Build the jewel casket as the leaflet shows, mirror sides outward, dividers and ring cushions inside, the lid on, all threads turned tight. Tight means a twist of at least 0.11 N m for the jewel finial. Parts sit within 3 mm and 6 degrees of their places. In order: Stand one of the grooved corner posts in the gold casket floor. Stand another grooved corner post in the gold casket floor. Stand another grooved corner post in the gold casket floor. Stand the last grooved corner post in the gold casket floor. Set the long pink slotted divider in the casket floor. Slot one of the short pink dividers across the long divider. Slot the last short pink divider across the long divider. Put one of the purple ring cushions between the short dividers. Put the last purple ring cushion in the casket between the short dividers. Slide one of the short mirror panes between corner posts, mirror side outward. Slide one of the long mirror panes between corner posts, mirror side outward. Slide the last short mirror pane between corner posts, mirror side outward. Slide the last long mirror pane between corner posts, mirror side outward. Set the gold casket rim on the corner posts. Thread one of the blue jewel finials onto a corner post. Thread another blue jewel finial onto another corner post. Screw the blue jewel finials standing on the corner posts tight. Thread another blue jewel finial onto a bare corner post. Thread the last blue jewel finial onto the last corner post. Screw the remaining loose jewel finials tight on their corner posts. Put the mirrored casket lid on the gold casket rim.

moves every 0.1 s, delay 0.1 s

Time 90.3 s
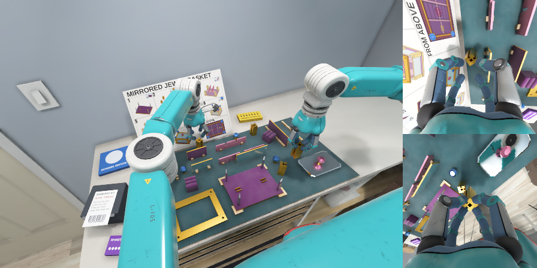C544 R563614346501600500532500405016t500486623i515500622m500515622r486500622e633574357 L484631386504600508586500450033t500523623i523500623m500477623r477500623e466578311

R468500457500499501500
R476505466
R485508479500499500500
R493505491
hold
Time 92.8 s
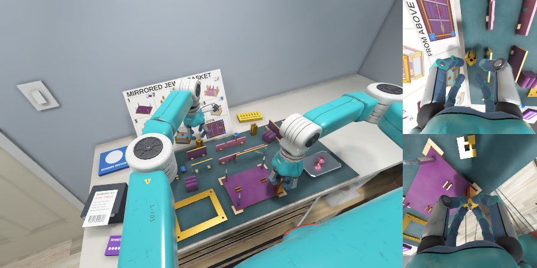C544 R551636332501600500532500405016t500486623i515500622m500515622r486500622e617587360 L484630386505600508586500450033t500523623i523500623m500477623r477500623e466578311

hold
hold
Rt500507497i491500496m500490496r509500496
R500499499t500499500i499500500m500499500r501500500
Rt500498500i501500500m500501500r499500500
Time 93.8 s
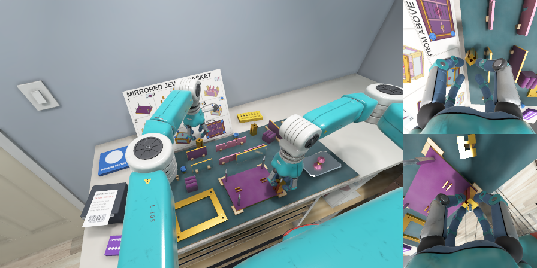C544 R551636332501600500532500405029t500479623i522500623m500522623r479500623e617587360 L484630386505600508586500450033t500523623i523500623m500477623r477500623e466578311

R501491500t500498500i502500500
R500484500t500496500i503500500m500504500r496500500
R501474501500503500500i503500500
R503469506500509500500
R509475522500520500500
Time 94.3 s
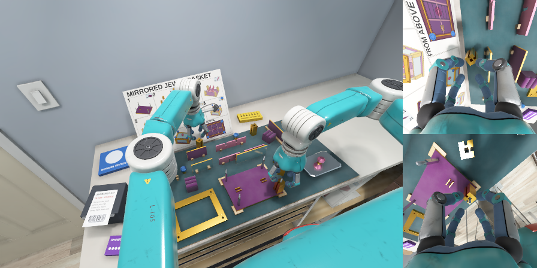C544 R552627333501600500526500403037t500475623i525500623m500525623r475500623e618581360 L484630386505600508586500450033t500523623i523500623m500477623r477500623e466578311

R514488537500530500500
R516506540500534500500
R514520534500532500500
R508525520500523500500
R504521508501514500500
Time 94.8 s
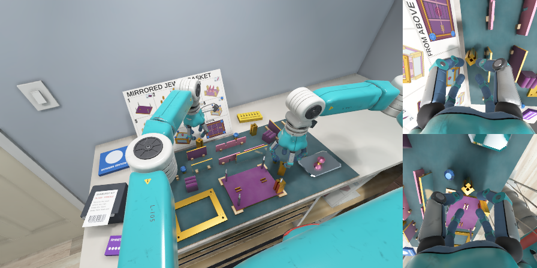C544 R559631351500600499473499404038t500475623i526500623m500526623r474500623e630583358 L484630386505600508586500450033t500523623i523500623m500477623r477500623e466578311

R501512501501506500500
R500503500
R500499499500500501500
hold
R500499499500500500500
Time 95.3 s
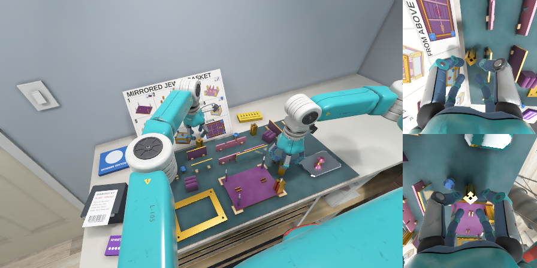C544 R559634351500600500468500405038t500475623i526500623m500526623r474500623e631584358 L484630386505600508586500450033t500523623i523500623m500477623r477500623e466578311

R501500499
R502505499
R503511500500500499500t500504500i496500500m500496500r504500500
R502514500t500505500m500495500
R501513499t500505500i495500500r504500500
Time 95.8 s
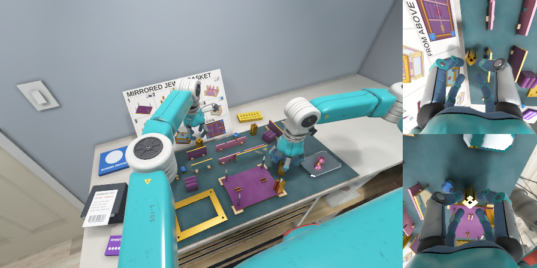C544 R560639351501600500468500405033t500477623i523500623m500523623r477500623e631587357 L484630386505600508586500450033t500523623i523500623m500477623r477500623e466578311

R500507499t500505500i495500500m500495500r505500500
Rt500505500i495500500m500495500
R500499499t500505500i495500500m500495500r505500500
Rt500505500i495500500m500495500r505500500
Rt500505500i495500500m500495500r505500500
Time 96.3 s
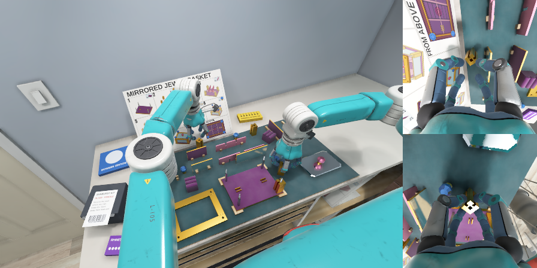C544 R560641351501600500468500405020t500484623i517500623m500517623r483500623e631588357 L484630386505600508586500450033t500523623i523500623m500477623r477500623e466578311

Rt500499500i497500500m500499500r505500500
Rt500504498i495500498m500495498r504500498
Rt500509495i488500493m500487493r511500494
Rt500514492i481500489m500481489r518500489
Rt500514492i480500488m500480488r519500489
R500497499i481500489m500481489
R500490499t500513493
R499480499501499500500i482500490
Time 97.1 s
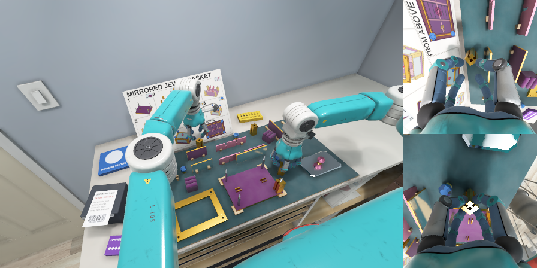C544 R560641351501600500468500405016t500486623i515500623m500515623r485500622e631587357 L484630386505600508586500450033t500523623i523500623m500477623r477500623e466578311

R495468496501495500500
R489460490500491500500
R478460482500487500500e473476504
R468464475500483500500e461480504
R461472469500481500500e451486502
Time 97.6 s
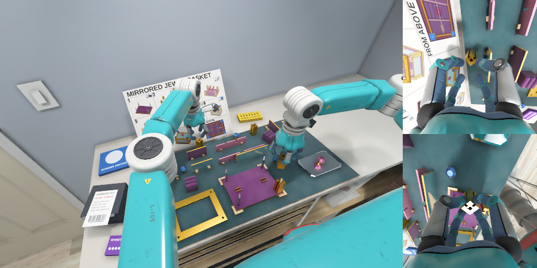C544 R553623346501600501483501401016t500486623i515500623m500515623r485500622e620577359 L484630386505600508586500450033t500523623i523500623m500477623r477500623e466578311

R458481466499480500500
R456487465499480500500
R455491464500480500500
R455495464500482500500
R458498467500485500500
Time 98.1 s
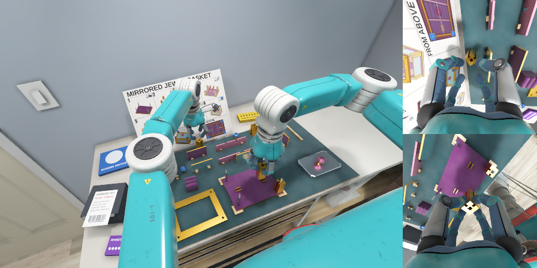C544 R526615327501600500523500403016t500486623i515500623m500515623r485500622e590573356 L484630386505600508587500450033t500523623i523500623m500477623r477500623e466578311

R469504475500490501500
R480508484500494501500
R491506492500497501500
hold
hold
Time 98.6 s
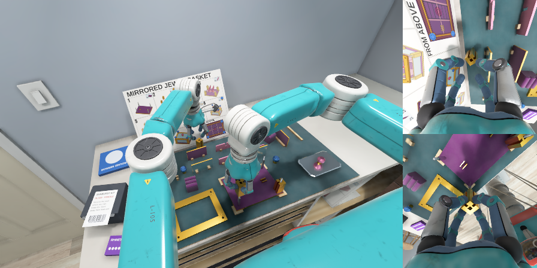C544 R516618320501600500533500406016t500486623i515500623m500515623r485500622e579574352 L484630386505600508586500450033t500523623i523500623m500477623r477500623e466578311

hold
hold
R501501500 L501500499501503500500
R501503501500501500500 L503501499501507500500
R501503501 L502502499500507500500
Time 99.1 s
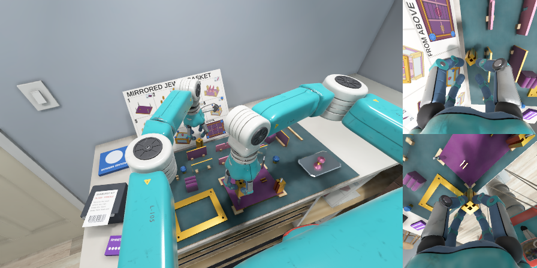C544 R516619320501600500533500406016t500486623i515500623m500515623r485500622e579574353 L484631386505600509585500447033t500523623i523500623m500477623r477500623e465578311

R501503500501501500500 L502503500500506500500
R501503499 L501504499500505500500
R500503499 L501504499500504500500
R500503499 L500504499501504500500
R501503499 L501504499501503500500
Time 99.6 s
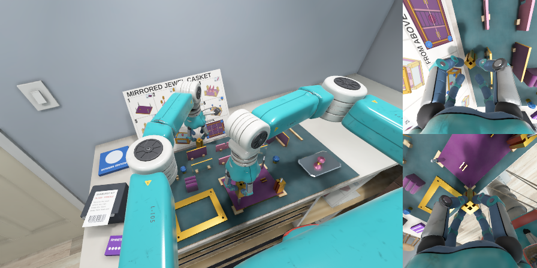C544 R516621320501600501532501405016t500486623i515500623m500515623r485500622e580575353 L485633386506599508579500439033t500523623i523500623m500477623r477500623e465580311

L500502499500502500500
hold
R500499499
hold
hold
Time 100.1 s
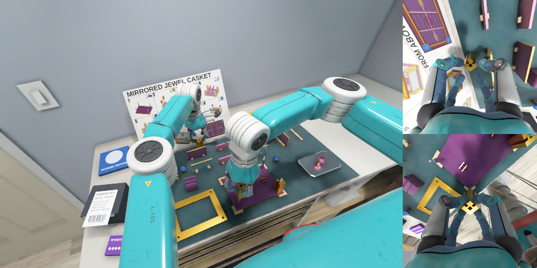C544 R516622320501600501532500405016t500486623i515500623m500515623r485500622e580576353 L485635386506599508577500437033t500523623i523500623m500477623r477500623e466580311

hold
R501506499 L500500499
R500515499 L500502499
R500519499 L500504499
R500519499 L500504499500501500500
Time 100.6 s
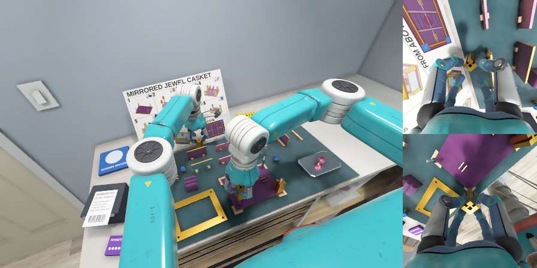C544 R516627320501600501532500405016t500486623i515500623m500515623r485500622e580579353 L485636386506599508577500437033t500523623i523500623m500477623r477500623e465581311

R501519499 L500504499
R501519499 L500504499
R500517499 L501504499
R500515499 L500504499
R501509500
